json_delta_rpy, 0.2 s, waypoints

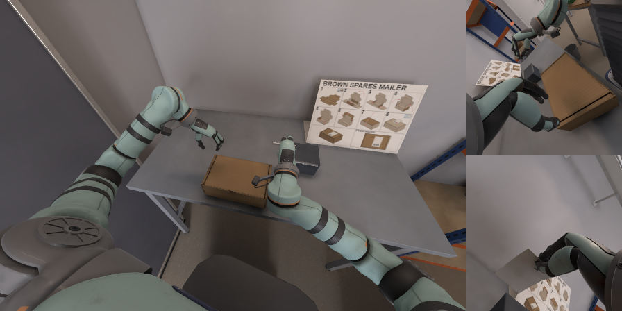R 526 28 198, 84 7 -53, 53 5 85, 0, tips 13 34 104, 18 42 105, 4 43 106. L 454 275 167, 0 0 -100, -29 96 0, 40, tips 13 -13 104, 18 -66 105, 4 -66 105. Base. Head 22 43. Camera 123 33 569, 60 28 -75, 38 -93 -4

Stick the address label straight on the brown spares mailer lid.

{"right": {"position": {"x": 10.1, "y": 42.7, "z": 2.4}, "rotation": {"roll": 0.1, "pitch": 0.1, "yaw": 0.1}, "thumb": {"thumb_x": 0.9, "thumb_y": 11.6, "thumb_z": -4.2}, "index": {"index_x": -1.3, "index_y": -8.7, "index_z": -3.6}, "middle": {"middle_x": 0.3, "middle_y": -4.7, "middle_z": -2.3}}, "left": {"position": {"x": -0.3, "y": -0.3, "z": 0.1}, "thumb": {"thumb_x": 0.2, "thumb_y": 0.3, "thumb_z": 0.0}, "index": {"index_x": 0.0, "index_y": -0.2, "index_z": 0.0}, "middle": {"middle_x": 0.0, "middle_y": -0.1, "middle_z": 0.0}}, "base": {"forward": -0.1, "left": 0.0, "turn_left": 0.0}}
